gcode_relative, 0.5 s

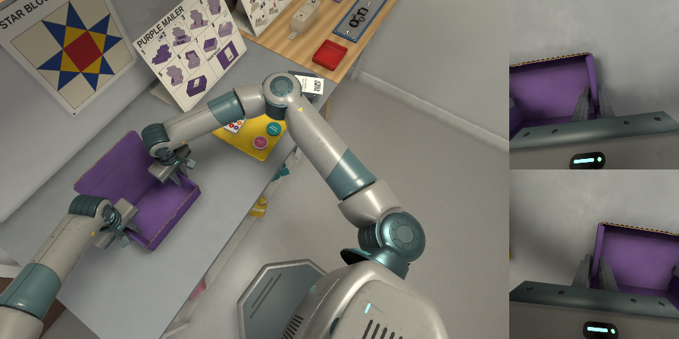R 660 -95 27, 0 0 -100, -6 100 0, 20. L 645 132 26, 0 0 -100, -6 100 0, 18. Base. Camera 249 42 911, 24 -33 -91, -79 -62 1

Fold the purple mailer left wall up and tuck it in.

T1 G91 G1 X-1.4 Y-8.7 Z53.0 A3.3 B0.0 C0.3 S19.8
T2 G91 G1 X-3.3 Y8.3 Z55.6 A-3.3 B-0.3 C0.5 S21.0
